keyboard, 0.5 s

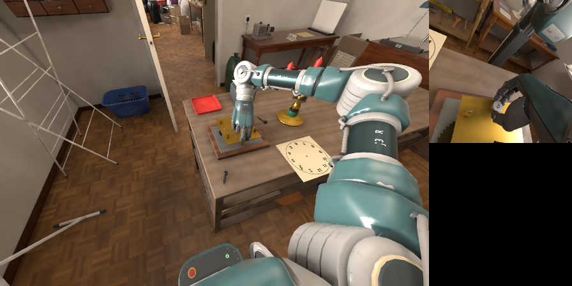R 117 423 392, 0 100 0, -9 0 -100, 17, tips 15 29 124, 23 63 125, 6 61 125, -10 43 56, -22 42 51. Base. Head -20 50. Camera 1353, 0 77 64, 100 0 0

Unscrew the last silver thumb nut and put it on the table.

> a1 f1 q57 x16 thumb 0 5 -1 index 0 -2 -1 middle 0 -1 -1
